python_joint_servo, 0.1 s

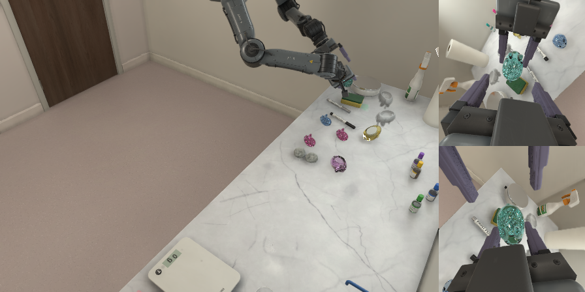R joints 32 35 -21 70 -67 0 -35, 602 -216 151, 36 73 -57, 70 19 69, 55. L joints 34 4 -65 89 4 -61 -20, 550 -155 186, 70 -35 -62, -70 -19 -69, 94. Torso joints 637. Base. Camera 483 -1673 928, -24 72 -65, 95 32 0
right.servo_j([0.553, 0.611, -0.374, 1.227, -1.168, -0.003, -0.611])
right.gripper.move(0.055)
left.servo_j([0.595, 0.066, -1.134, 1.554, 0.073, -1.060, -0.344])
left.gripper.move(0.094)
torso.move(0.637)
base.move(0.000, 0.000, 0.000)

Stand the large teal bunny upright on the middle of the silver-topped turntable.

right.servo_j([0.553, 0.611, -0.374, 1.227, -1.169, -0.002, -0.611])
right.gripper.move(0.045)
left.servo_j([0.598, 0.058, -1.134, 1.535, 0.073, -1.050, -0.343])
